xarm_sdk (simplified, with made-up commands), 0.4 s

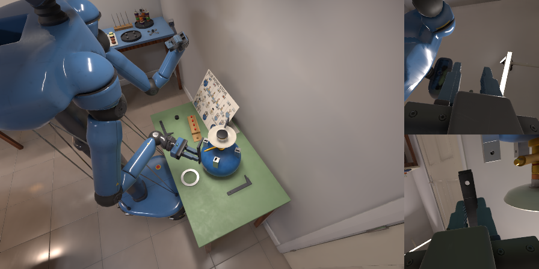R 326 -293 261, 68 -71 -19, 72 69 -1, 19. L 385 68 639, -43 -79 44, 86 -22 45, 33. Base. Camera 196 -726 1046, 21 56 -80, 91 -40 -4
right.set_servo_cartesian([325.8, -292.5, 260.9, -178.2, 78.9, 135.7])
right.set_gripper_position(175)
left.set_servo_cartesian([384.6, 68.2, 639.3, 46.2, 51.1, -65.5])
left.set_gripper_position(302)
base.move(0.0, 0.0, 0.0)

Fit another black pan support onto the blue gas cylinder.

right.set_servo_cartesian([379.2, -302.0, 262.6, -178.1, 78.7, 135.6])
right.set_gripper_position(87)
left.set_servo_cartesian([384.8, 69.3, 639.2, 46.1, 51.0, -65.5])
